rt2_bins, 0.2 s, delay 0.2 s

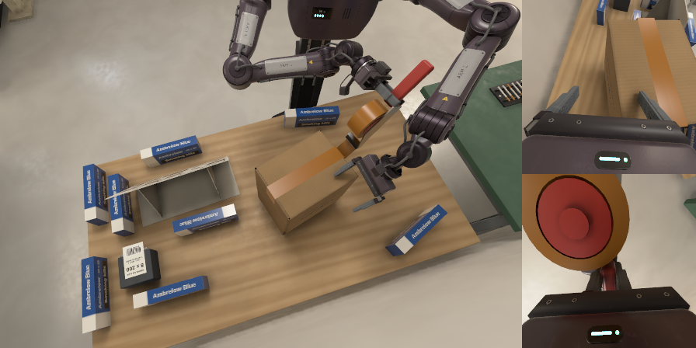R 474 159 476, 82 57 -1, -48 69 -54, 22. L 679 57 314, 24 -59 -77, -91 -41 4, 110. Base. Camera 947 -172 1069, -38 -4 -92, -5 100 -3

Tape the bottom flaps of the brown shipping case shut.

0 130 126 136 134 131 128 254 128 128 128 128 128 128 1 128 128 128
